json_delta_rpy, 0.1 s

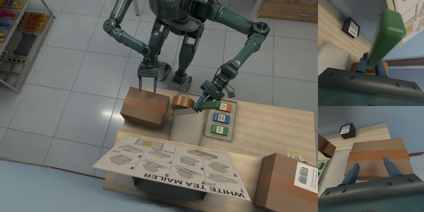R 556 157 172, 75 35 -57, 42 -91 0, 70. L 562 461 308, 89 -21 -41, 18 -65 73, 22. Base. Camera 920 537 1228, -28 -24 -93, -52 85 -7

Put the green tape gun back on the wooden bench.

{"left": {"grip": 0.00}, "base": {"forward": 12.2, "left": 9.9, "turn_left": 0.0}}
